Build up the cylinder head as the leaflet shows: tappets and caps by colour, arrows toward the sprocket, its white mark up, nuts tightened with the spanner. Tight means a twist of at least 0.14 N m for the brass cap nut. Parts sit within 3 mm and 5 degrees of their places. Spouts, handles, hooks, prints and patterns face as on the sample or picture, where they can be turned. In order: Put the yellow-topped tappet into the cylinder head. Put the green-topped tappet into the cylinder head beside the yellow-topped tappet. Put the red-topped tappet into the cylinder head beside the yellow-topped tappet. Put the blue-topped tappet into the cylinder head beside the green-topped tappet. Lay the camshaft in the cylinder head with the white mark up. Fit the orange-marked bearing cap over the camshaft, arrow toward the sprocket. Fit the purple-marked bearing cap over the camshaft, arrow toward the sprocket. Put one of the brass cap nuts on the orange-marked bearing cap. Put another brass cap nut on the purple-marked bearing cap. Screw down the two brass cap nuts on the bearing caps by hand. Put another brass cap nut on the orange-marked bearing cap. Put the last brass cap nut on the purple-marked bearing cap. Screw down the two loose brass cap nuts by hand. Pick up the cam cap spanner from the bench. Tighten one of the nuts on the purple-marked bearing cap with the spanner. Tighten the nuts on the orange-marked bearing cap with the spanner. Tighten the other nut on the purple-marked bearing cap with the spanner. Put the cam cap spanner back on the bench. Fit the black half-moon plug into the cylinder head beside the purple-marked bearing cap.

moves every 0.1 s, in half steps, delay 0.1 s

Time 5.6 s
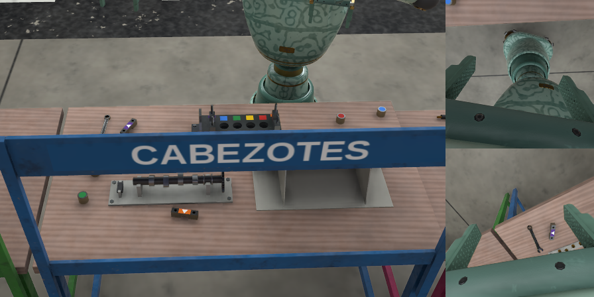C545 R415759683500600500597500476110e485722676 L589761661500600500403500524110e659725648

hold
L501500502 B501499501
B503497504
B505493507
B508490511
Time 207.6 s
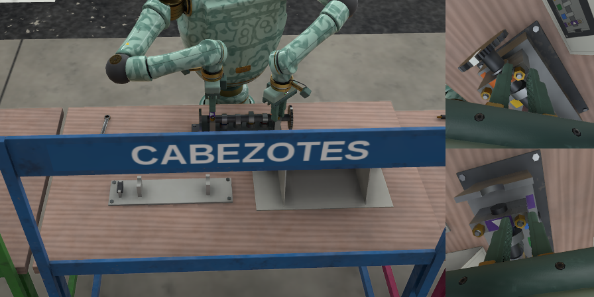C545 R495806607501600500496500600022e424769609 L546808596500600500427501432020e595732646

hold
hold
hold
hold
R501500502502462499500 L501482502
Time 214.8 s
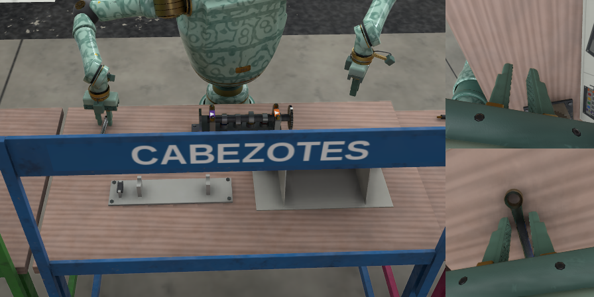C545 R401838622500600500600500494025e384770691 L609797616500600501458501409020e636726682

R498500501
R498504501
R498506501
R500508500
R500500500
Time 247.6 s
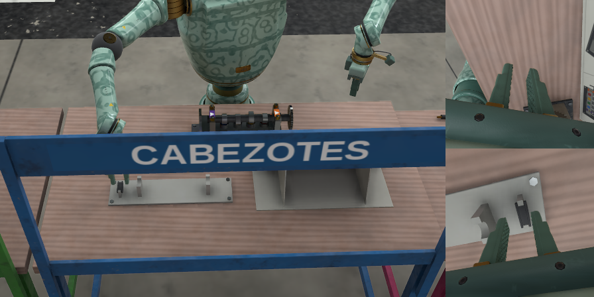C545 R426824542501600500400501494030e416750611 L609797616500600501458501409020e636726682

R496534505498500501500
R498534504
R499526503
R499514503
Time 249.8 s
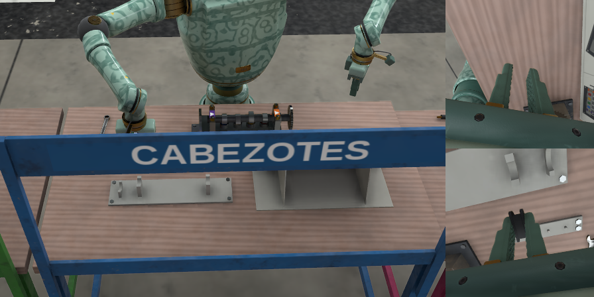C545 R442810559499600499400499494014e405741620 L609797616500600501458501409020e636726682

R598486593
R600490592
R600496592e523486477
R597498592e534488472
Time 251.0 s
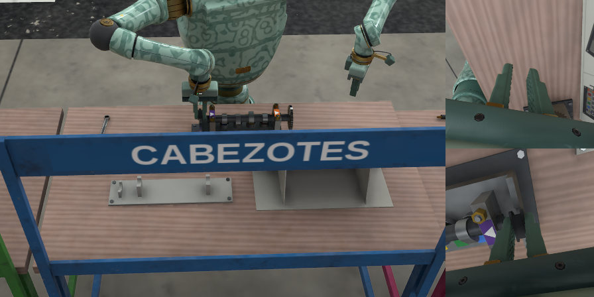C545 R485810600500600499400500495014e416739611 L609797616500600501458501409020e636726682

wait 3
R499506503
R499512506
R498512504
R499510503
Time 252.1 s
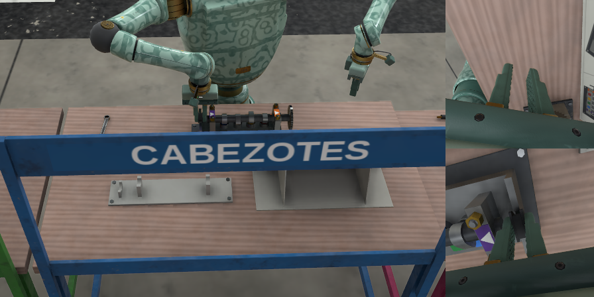C545 R485813600500600499400500495014e416741611 L609797616500600501458501409020e636726682

R500516500
R500510500
R500514500500502500500
R500518500
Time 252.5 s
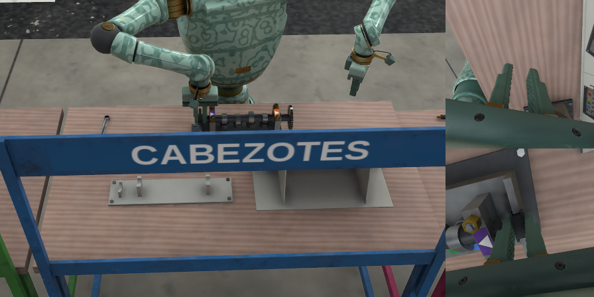C545 R485815601500600499400500494014e416742611 L609797616500600501458500409020e636726682

hold
hold
R500514500
R500520500
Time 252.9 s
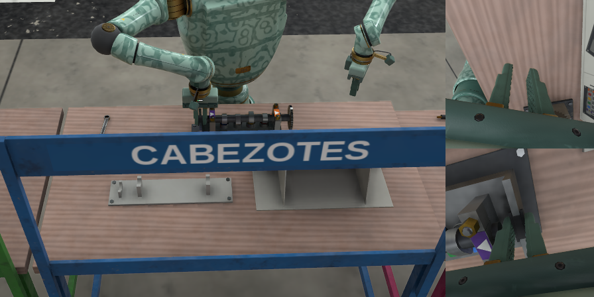C545 R485816601500600499400500495014e416742610 L609797616500600501458500409020e636726682

R498526501
R498530501
R498532501
hold
hold
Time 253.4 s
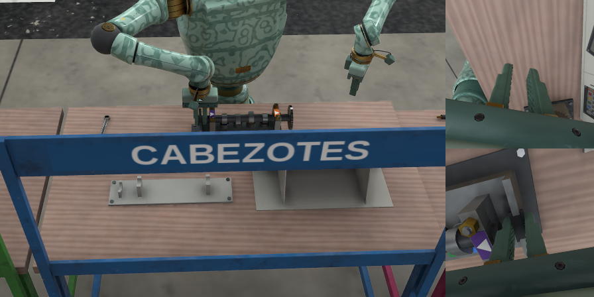C545 R485816601500600499400500495014e416743611 L609797616500600500458500409020e636726682

R498526501
R498520501
R498514501
R500508500
R500504500
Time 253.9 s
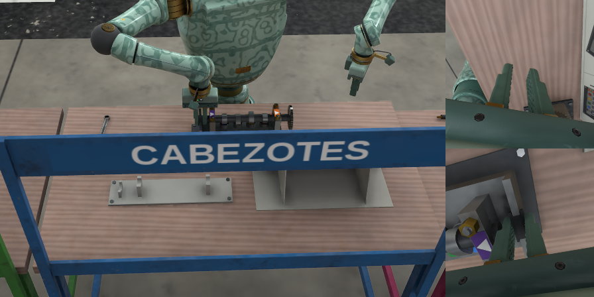C545 R485816601500600499400500495014e416743611 L609797616500600501458500409020e636726682

R500498500
hold
hold
hold
R500496500500500500510
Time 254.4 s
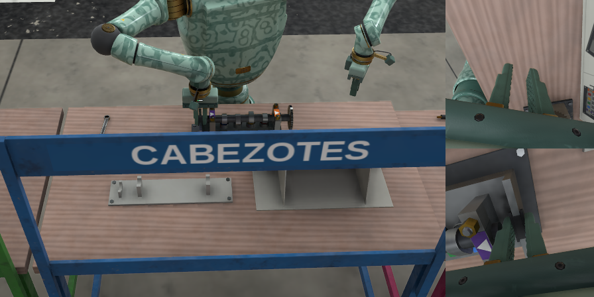C545 R485816601500600500400500495014e416743610 L609797616500600501458501409020e636726682

R500496500500500500504
R500498500
hold
hold
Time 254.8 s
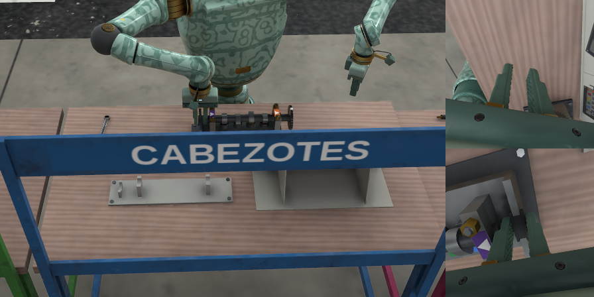C545 R485816600500600500400500495018e416742611 L609797616500600501458501409020e636726682

hold
R498482501 L500500500500500500540
R501458502 L500500500500500500540
R504424499e496462508 L499500503500500500540
R513398498e504446509 L499498503500500500540
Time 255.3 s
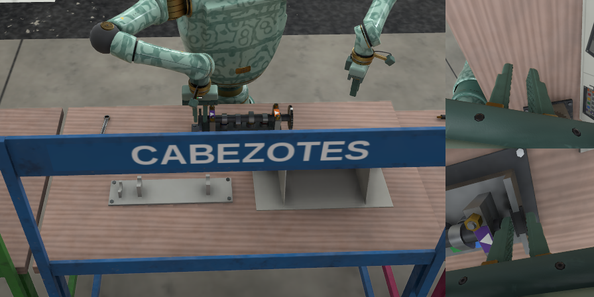C545 R485812600500600500400500495018e416741611 L609797615500600501458501409020e636726682

R539382493 L501498502500500500540
R564380488500500500540 L500502500500500500540
R583380483502498499540 L502502499500500500520
R590386483502500499540
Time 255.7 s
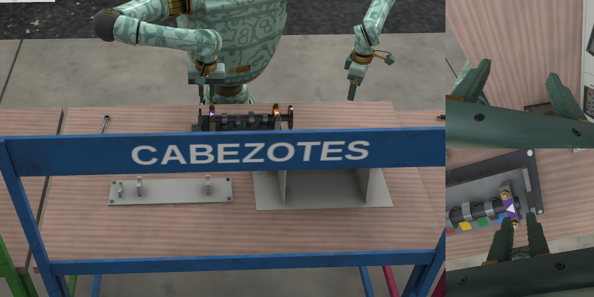C545 R490792600500600499400500495018e421729610 L609797616500600501458501409074e636726682

R587396486500500500528
R578410487500500500500
R557436488
R538460492
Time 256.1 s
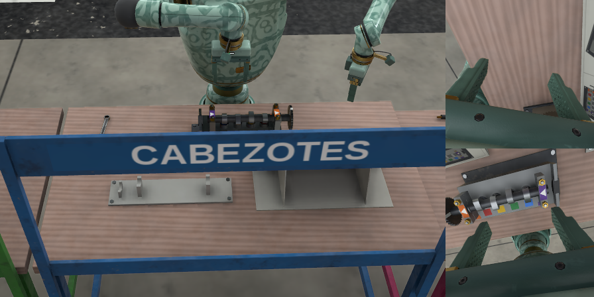C545 R510767596500600500400500495080e439716608 L610797616500600501458501409080e636726682

R518480495
hold
hold
hold
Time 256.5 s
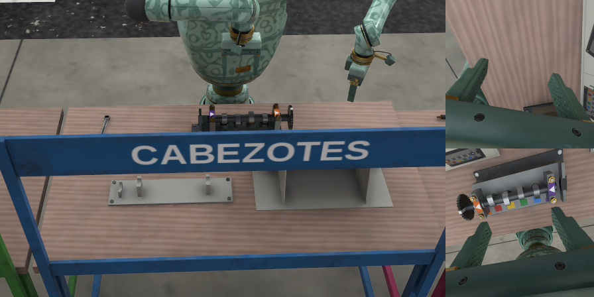C545 R515761595500600500400500495080e445713608 L610797616500600501458501409080e636726682

hold
hold
hold
hold
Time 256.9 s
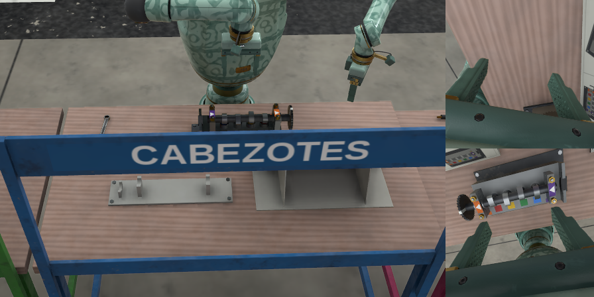C545 R515761595500600500400500495080e445713608 L610797616500600501458501409080e636726682

hold
hold
hold
hold
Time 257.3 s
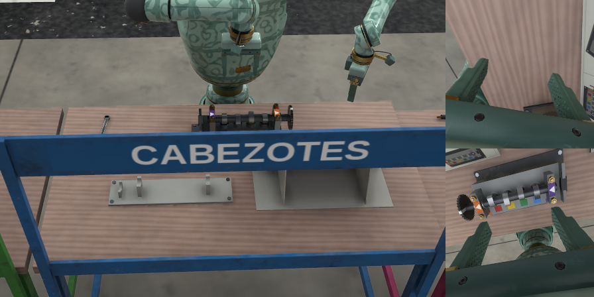C545 R515761595500600500400500495080e445713608 L610797616500600501458501409080e636726682

done
